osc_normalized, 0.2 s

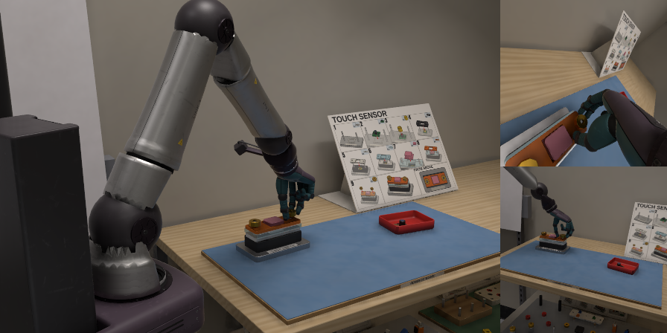R 594 77 98, -1 -1 -100, 98 20 -1, 32, tips 15 24 125, 24 70 126, 6 71 125, -10 40 66, -22 39 59. Base. Camera -451 -729 571, 72 64 -26, 66 -75 -1

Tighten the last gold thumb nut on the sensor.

[0.001, 0.003, 0.001, 0.002, 0.000, 0.370, 0.35, 0.000, 0.000, 0.000, 0.000, 0.000, 0.000, 0.000, 0.000, 0.000, 0.000, 0.000, 0.000, 0.000, 0.000, 0.000, 0.000, 0.000, 0.000]
